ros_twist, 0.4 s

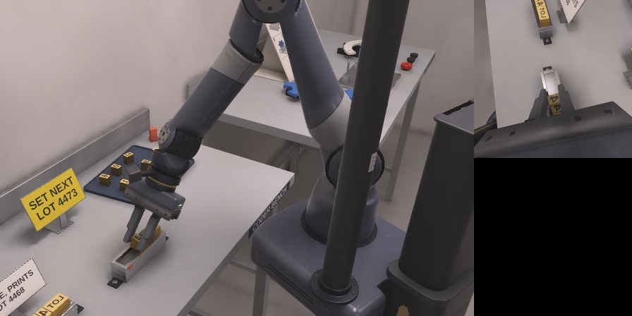R 273 377 65, -6 53 -85, 91 39 18, 23. Base. Camera -456 751 740, 65 -56 -51, -63 -77 4

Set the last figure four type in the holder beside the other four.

twist: {linear: {x: 0.007, y: 0.001, z: -0.013}, angular: {x: -0.10, y: 0.25, z: 0.00}}
gripper: {position: 0.013}
cmd_vel: {linear: {x: 0.000, y: 0.000}, angular: {z: 0.000}}
